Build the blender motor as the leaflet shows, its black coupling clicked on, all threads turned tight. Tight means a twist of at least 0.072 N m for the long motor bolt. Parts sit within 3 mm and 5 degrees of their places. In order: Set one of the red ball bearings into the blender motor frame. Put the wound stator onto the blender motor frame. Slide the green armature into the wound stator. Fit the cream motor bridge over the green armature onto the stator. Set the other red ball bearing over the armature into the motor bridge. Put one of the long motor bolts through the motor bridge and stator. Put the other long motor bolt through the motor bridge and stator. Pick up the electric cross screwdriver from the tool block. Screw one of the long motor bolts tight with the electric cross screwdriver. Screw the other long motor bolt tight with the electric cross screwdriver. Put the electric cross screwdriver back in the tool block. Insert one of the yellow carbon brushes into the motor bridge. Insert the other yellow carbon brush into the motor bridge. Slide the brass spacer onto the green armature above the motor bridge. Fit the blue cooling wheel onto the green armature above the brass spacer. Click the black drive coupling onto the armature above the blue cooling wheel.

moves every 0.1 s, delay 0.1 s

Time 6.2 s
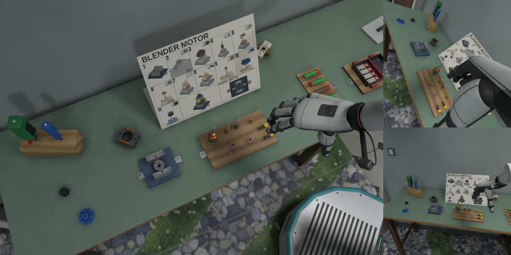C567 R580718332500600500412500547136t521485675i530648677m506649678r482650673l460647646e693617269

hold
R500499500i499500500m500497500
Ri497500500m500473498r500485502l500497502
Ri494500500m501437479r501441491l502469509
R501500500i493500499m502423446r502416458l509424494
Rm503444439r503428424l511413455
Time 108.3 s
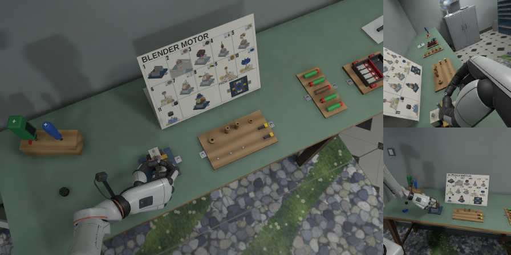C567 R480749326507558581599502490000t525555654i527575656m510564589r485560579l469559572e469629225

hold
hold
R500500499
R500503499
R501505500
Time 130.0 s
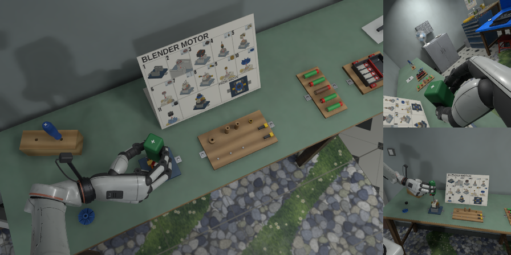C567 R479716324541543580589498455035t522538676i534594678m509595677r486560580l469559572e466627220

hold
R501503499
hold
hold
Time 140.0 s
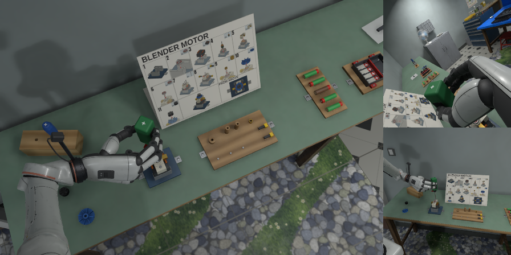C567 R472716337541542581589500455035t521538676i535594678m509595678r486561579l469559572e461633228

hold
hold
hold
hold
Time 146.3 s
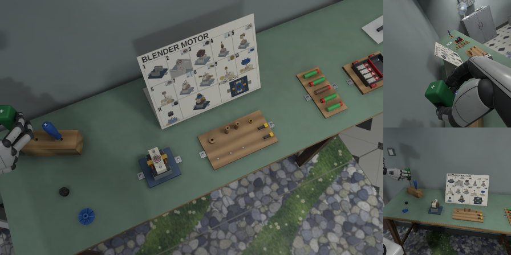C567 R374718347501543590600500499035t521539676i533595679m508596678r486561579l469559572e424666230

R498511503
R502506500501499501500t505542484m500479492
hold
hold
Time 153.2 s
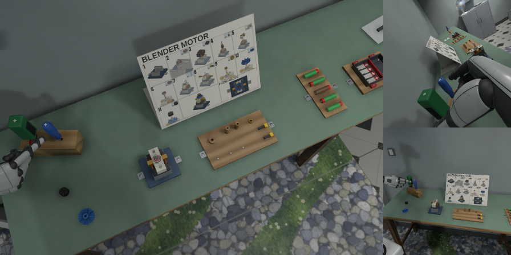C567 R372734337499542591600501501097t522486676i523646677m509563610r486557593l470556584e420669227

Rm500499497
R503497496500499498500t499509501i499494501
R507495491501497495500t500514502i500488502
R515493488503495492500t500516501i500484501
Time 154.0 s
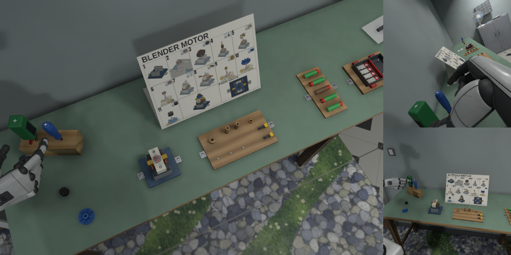C567 R384731332495537593597481513066t522507677i521626678m509562606r486557593l470556584e426657224

R544497497505490486500i500488500
R546497498504489487500t500510500i500488500
R550497500504488488500t500509500i500488500
R553497501503487490500t500509500i500488500
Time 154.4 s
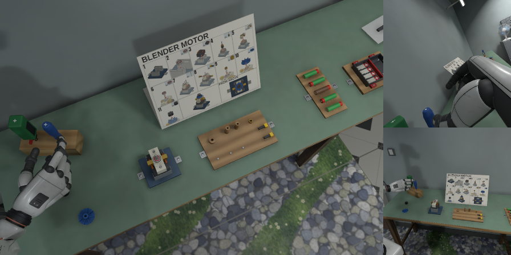C567 R402729331485533593587459528044t522520677i522610678m509562606r486557593l470556584e436646223

R557498502502487491500t500509500i500488500
R557498503501488494500t500510500i500488500
R557500503500488496500t500510500i500488500
R557500504499489498500t500511500i500490500
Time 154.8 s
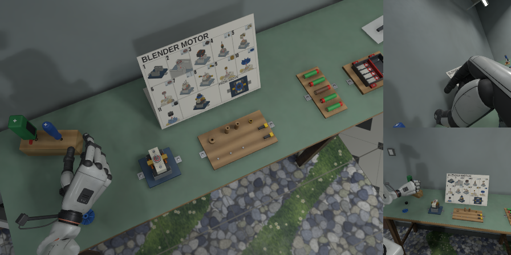C567 R426728333470533589574449544025t522532677i522596678m509562606r486557593l470556584e451636226

R557500505499490501500t500511500i500495500
R556500506499491502500t500503499i500495499
R555501506498492503500t501516496i503482495m500500497r500501497l500500498
R553500506498493504500t500503500i500499500m500501500r500500501l500500501
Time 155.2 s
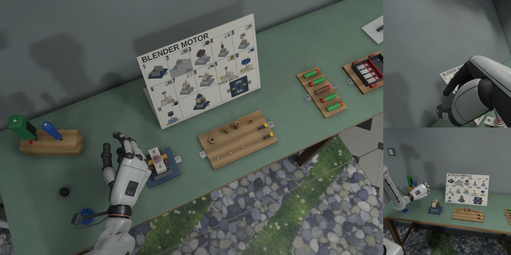C567 R449729335456535583567451556011t522542676i522587678m509562605r486557593l470556584e470631229

R554501507498493504500t500508498i500494498m500500499r500500499l501500500
R553502508498492503500t499493502i498509503m500500502r500500502l500500501
R555503508497492503500t499497501
R555503509498492502500
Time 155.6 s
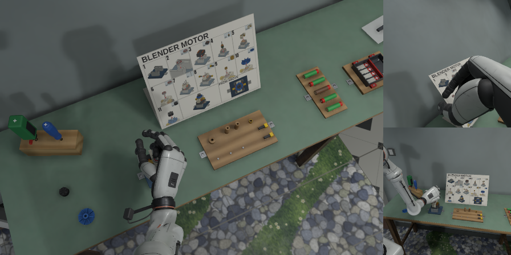C567 R472731338443534575562457566004t522547676i523583677m509562605r486557593l470556584e488630232

R554503509498491500500
R554504510498490499500l501500500
R555504511498489497500
R554505511498487494500i500501500
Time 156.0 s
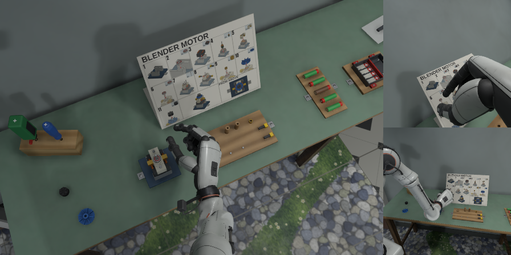C567 R493732342434535566553460575007t521545676i522586678m509562606r486557594l469556584e506633234

R552504511497487491500
R550504512497487488500
R545504511497487486500
R541504510497489486500
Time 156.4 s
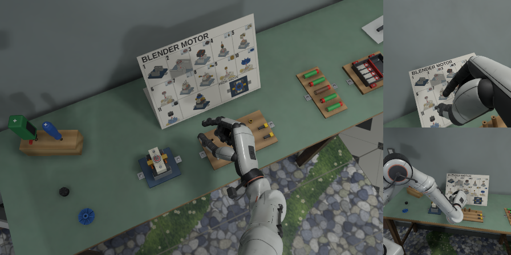C567 R518736347426548548528458586007t521545676i522586678m509562606r486557594l470556584e522640236

R537504510497490485500
R534504510497490484500
R532504509496492484500
R531504510496493483500
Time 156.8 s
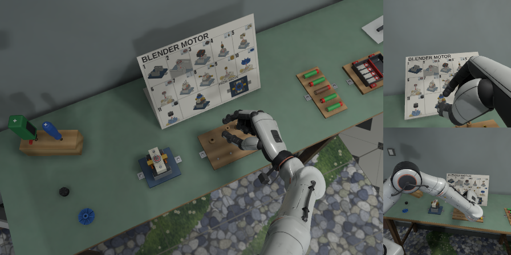C567 R535739351432565533504459591007t521545676i522586678m509562606r486557594l470556584e531648238

R530505510496493483500
R530506510496493483500
R528507510496494483500
R528508511496495482500
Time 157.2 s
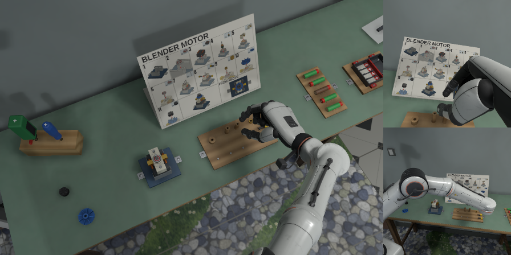C567 R549744356447582520484466593007t521545676i522586678m509562606r486557594l470556584e535654242

R527510513495495482500
R526513513495495482500
R525516514496496482500
R523519515496497482500
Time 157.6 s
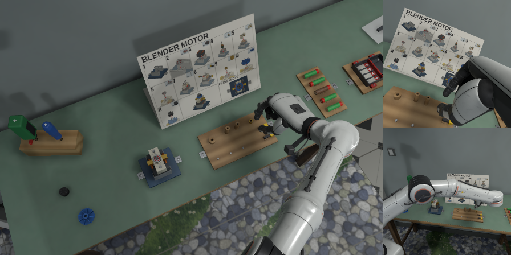C567 R563750361469595510468480593007t521545676i522586678m509562606r486557594l470556584e538663247

R519522516496497482500
R514524516496497484500
R507524516496497486500
R502523513497497490500
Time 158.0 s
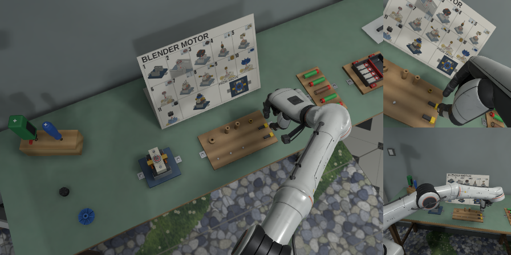C567 R573761368492600502461495592007t521545676i522586678m509562606r486557594l470556584e538676253

R499518506499498494500
R498513501
R498505500
hold
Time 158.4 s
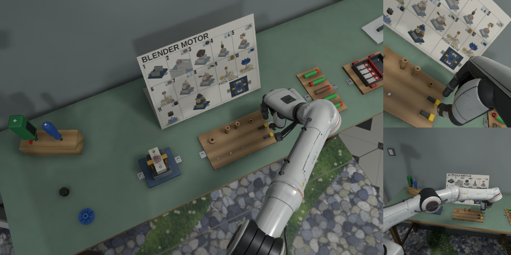C567 R573768370500600499458500591007t521545676i522586678m509562606r486557594l470556584e537684257

hold
hold
hold
hold
R498498499
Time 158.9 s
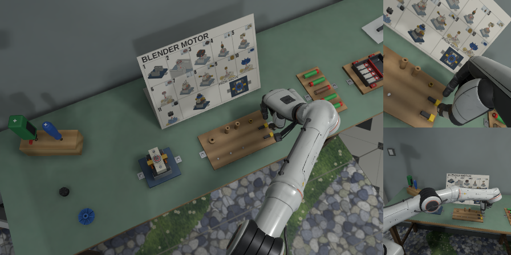C567 R573769370500600500458500591007t521545676i522586678m509562606r486557594l470556584e537684257

R497498499
hold
hold
R499501499
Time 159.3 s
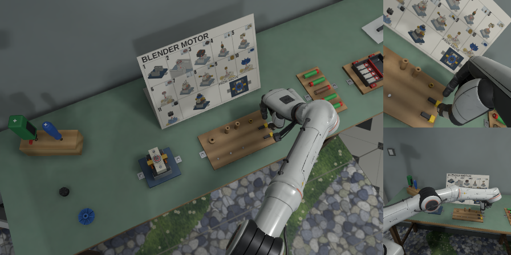C567 R573769370500600500458500591007t521545676i522586678m509562606r486557594l470556584e537683257

R499508499
R499515499
R499516499
R499512499
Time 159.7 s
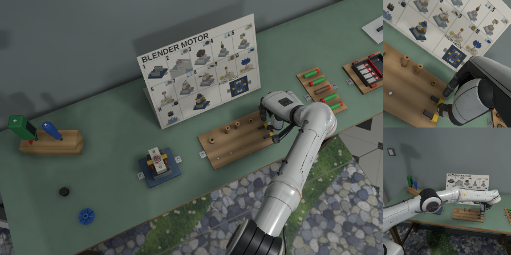C567 R573774370499600499458500591007t521545676i522586678m509562606r486557594l470556584e537685258

R499506498
hold
hold
R499499499t500505500i500495500
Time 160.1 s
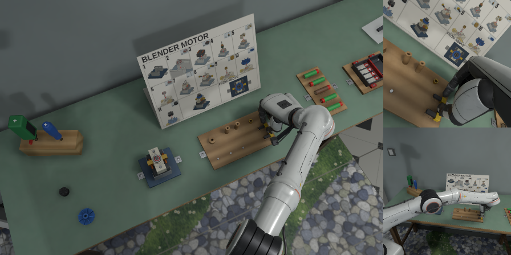C567 R573776370500600500458500591007t521545676i522586678m509562606r486557594l470556584e537686258

hold
Ri500494500
Rt500504500i501494500
Rt501503499i501495498m500500499r500500499
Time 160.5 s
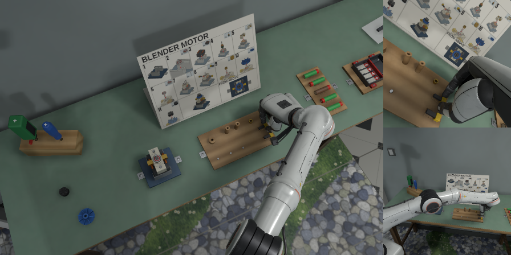C567 R572776370500600500458500591001t521549677i522582679m509562606r486557594l470556584e537686258

Rt501508497i502491496m500500496r500500496l500500497
Rt501513496i502488495m500499495l501500496
Ri502489496m500500495r500500496
Rm500500495r500500496l501501496
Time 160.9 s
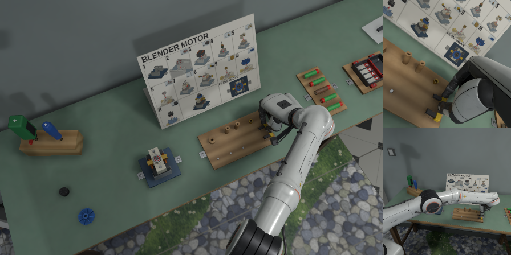C567 R572776370500600500458500591000t521550676i523580678m509562602r486557590l470556581e537686258

Rm500500495r500500496
Rm500500496r500501496l501501497
Rm500500496r500501496l500501497
Rm500500496r499501496l500501497
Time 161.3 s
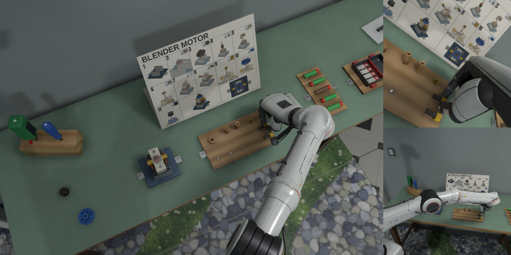C567 R572776370500600500458500591000t521550676i523580678m509562596r486557586l470557577e537686258

R499493499
R499482499t502511496m500500496r499501497l500501497
R491473496500501501500
R477471490499502502500m500501497r500502498l500501498
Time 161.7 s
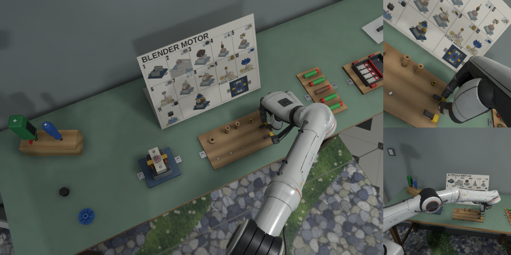C567 R572772370499600500459500591000t521550676i523580678m509562592r486558582l469558574e537685257

R464473486499503502500
R456478483499503502500t502511497m500502498r500502499
R453484481498504502500
R452488480498504502500
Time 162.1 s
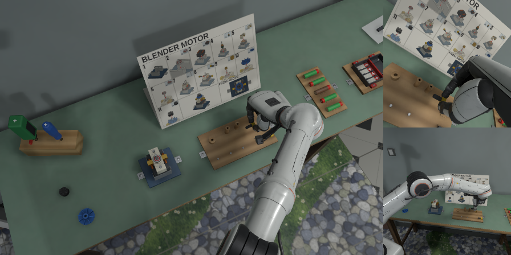C567 R558762365497600499463499593000t522550676i523580678m509563590r486560580l469559573e529663252

R451490480499503502500
R449491480499502501500
R450493479499502500500
R450494479500502499500
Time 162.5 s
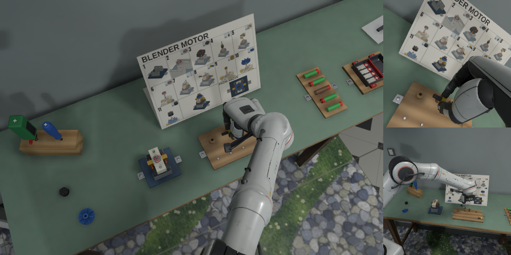C567 R537758357495600498468500595001t522550676i523580678m509564589r486560580l469559573e518646245

R450495480500501498500
R450496480500500498500
R451498480500500498500
R453499481500499498500
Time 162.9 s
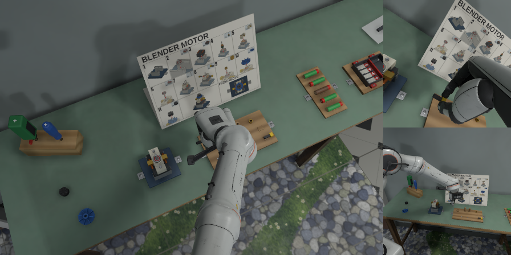C567 R515756348498600499470500595001t522550676i523580678m509564589r486560580l469559573e506634236

R459501483500498499500
R465503486500497499500
R474504489
R482504492
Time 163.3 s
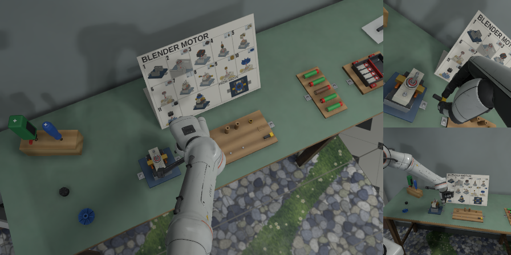C567 R496757340501600500468500595001t522550676i523580678m509564589r486560580l469559573e498629230

R490504494
hold
hold
hold
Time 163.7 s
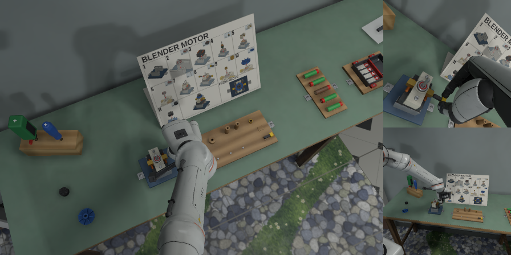C567 R492758338501600500468501595001t522550676i523580678m509564589r486560580l469559573e496628229

R500499499
hold
hold
R498499498501499500500
R496499497502498499500
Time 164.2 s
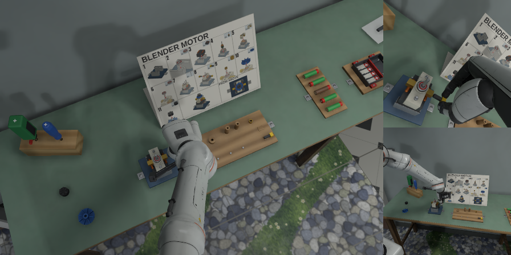C567 R492758338501600500467501595001t522550676i523580678m509564589r486560580l469559573e496628229

R496499497
R497499497
R497499497
R496499497
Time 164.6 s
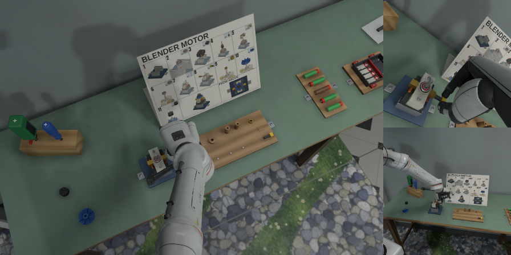C567 R490758337502600501466499594001t522550676i523580678m509564589r486560580l469559573e495628228

R495499497
R495499497
R495499497
R496499497
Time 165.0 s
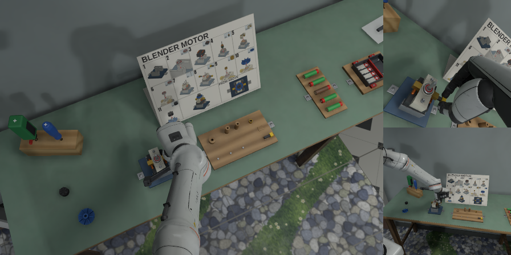C567 R488758337502600501466499594001t522550676i523580678m509564589r486560580l469559573e495627228

R496499497
R496499497
R496499497
R496499497
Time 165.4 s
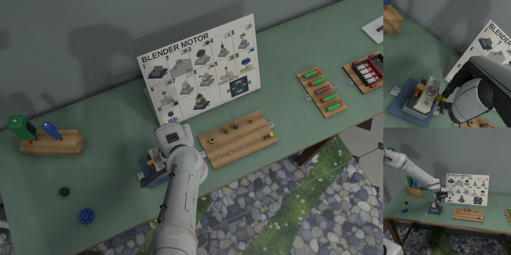C567 R486758336502600501466499594001t522550676i523580678m509564589r486560580l469559573e494627227

R497499498
hold
R499499498
hold
Rt503509498i501492498
Rt501503499i500497499
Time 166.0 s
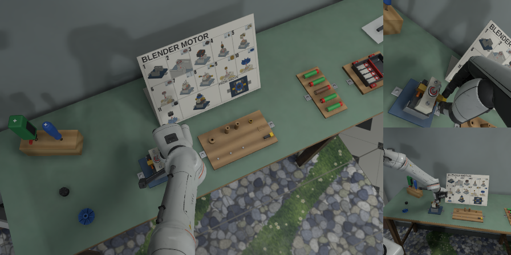C567 R486758335502600501466499594001t521550676i523580678m509564589r486560580l469559573e494627227

Rt500499500i500501500
Rt500498500
Rt500498500i500501500
Rt501498500i500502500
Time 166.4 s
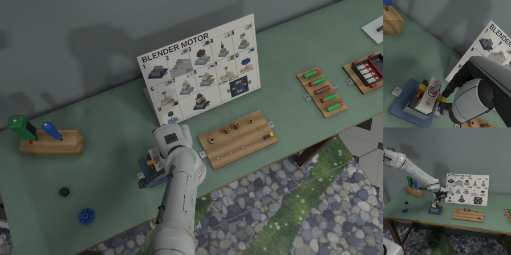C567 R485758335502600501466499594003t521549676i523582678m509564589r486560580l469559573e494627226

Rt501498500i500503500
Rt500499500
Ri499503500m500500503r500498503l500499502
Rt500499500m500498510r500499505l500499505
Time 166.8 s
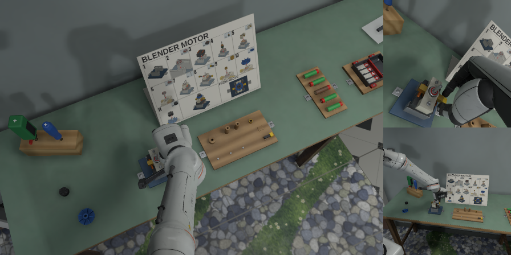C567 R485758335502600501466499594007t522547676i523585678m509564589r486560580l469559573e493627226

Ri499502500m500498507r500499505l500498505
Rm500498509r500498509l501498508
R500497499m499502505r500498507
R500492499t500499501m499502505r500499507l500500504
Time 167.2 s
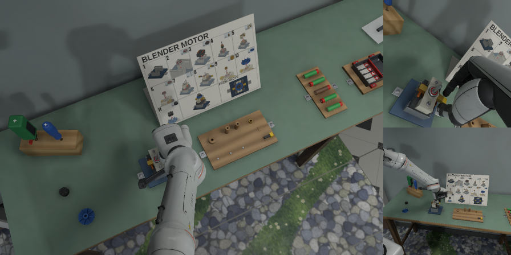C567 R485758335502600501466499594007t521546676i522587678m509562597r486558587l469557579e493627226

R500487499m500500503l501500502
R501485499m500500502
R501487499m500499502l501499501
R500492499m500499502l500499501
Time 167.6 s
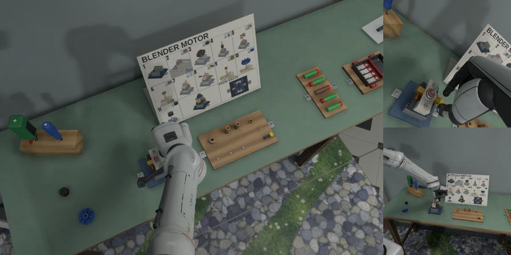C567 R485754335501600501466499594009t521545677i522588678m509563603r486557593l470556583e493625224

R500497499m500499502
hold
hold
hold
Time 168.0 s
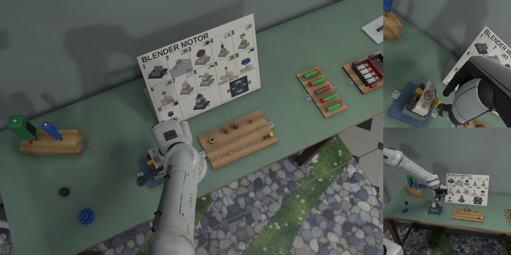C567 R485752335502600501466499594008t521545677i522588678m509562605r486557594l469555584e493625223

hold
hold
R501500499
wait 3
R511499502500501501500
R524499506500502501500
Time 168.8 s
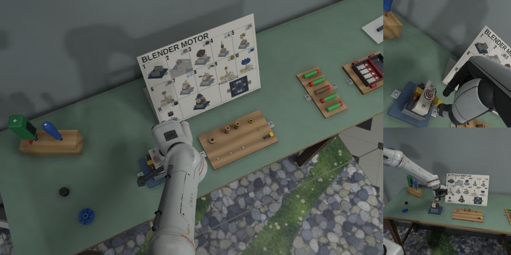C567 R485752335502600501466499594008t521545677i522588678m509562605r486557594l469555584e493625223

R539500510499502501500
R547500512499502502500
R552501513498502502500
R554501514498502502500
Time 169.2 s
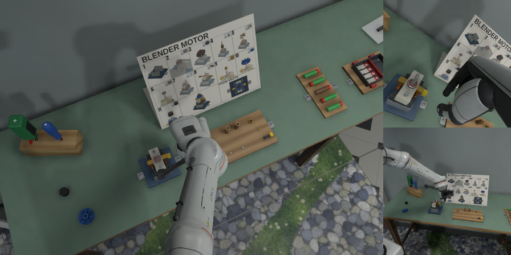C567 R500753339499600500468500595008t521545677i522588678m509562605r486557594l469555584e499628227

R555502514499501502500
R554502514500499502500
R553502514
R553503513500498500500
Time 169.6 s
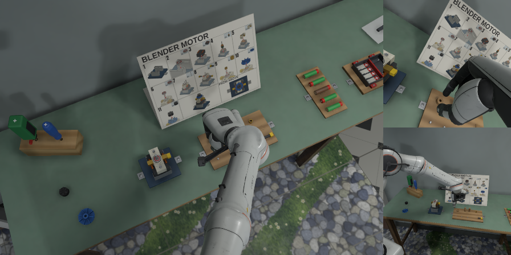C567 R524754346495600497469501595008t521545677i522588678m509562605r486557594l469555584e510635236

R552504513500497500500
R553505514501497500500
R551506513502497499500
R552507513502497498500
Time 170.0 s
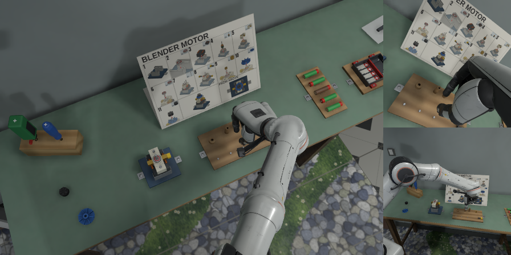C567 R544756352495600497465501594008t521545677i522588678m509562605r486557594l469555584e522647244

R548508512502497497500
R546511512502497497500
R537514510502498497500
R526517507502499498500
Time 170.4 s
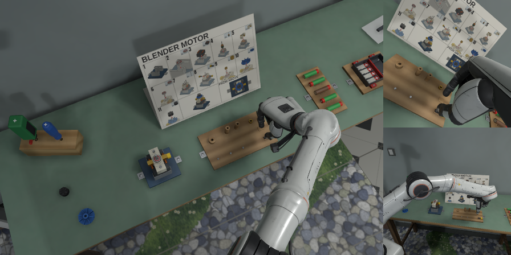C567 R570760359497600498460500592008t521545677i522588678m509562605r486557594l469555584e534664250

R513516503
R504514501501500499500
R499507500
hold
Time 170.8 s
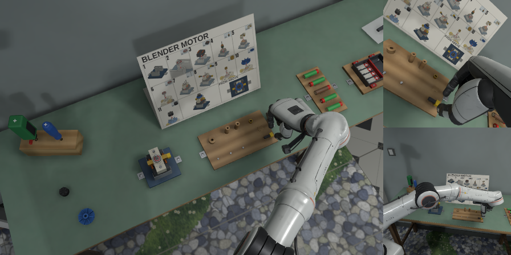C567 R577768361499600500459500591008t521545677i522588678m509562605r486557594l469555584e539674252

hold
hold
hold
hold
hold
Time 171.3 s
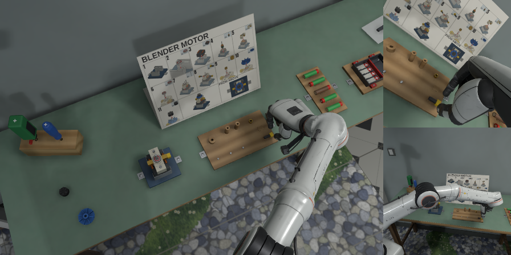C567 R577769361499600500459500591008t521545677i522588678m509562605r486557594l469555584e538674252

R498498499
hold
hold
hold
R500508499
